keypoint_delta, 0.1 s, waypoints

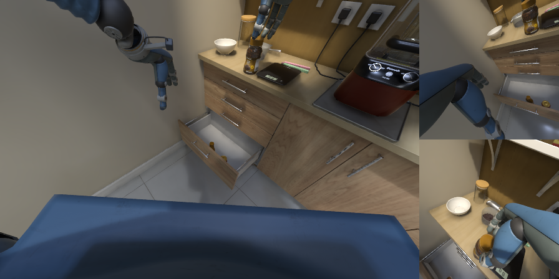R 234 190 818, -25 97 -2, 48 14 87, 78, tips 27 22 198, 37 127 200, 7 127 200, -22 127 194. L -183 347 559, 0 100 0, -6 0 -100, 154, tips 27 17 196, 37 -167 198, 7 -168 200, -22 -169 194. Camera 1096, 0 77 64, 100 0 0

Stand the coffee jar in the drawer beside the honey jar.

R499527500510503518492497483t500511500i500488500m500488500r500488500 L501500500499501500499501500
